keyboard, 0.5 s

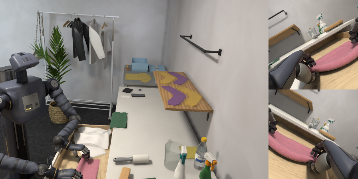R -278 1010 1085, 51 83 20, 85 -52 0, 23, tips 14 27 124, 21 66 125, 4 66 125, -13 66 121, -27 67 109. L -278 1011 1282, 51 84 -20, -85 52 0, 22, tips 15 -28 124, 21 -65 125, 4 -65 125, -12 -66 122, -27 -68 109. Base. Camera 1042, 2 35 94, 100 -6 0

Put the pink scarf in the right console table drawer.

R> a8 r1 s1 j1 z15 thumb 1 -7 0 index 0 7 0 middle 0 6 0 ring 0 7 0 little 0 6 0 L> a9 r1 j2 z16 thumb 0 7 0 index 0 -7 0 middle 0 -7 0 ring 0 -7 0 little 0 -7 0
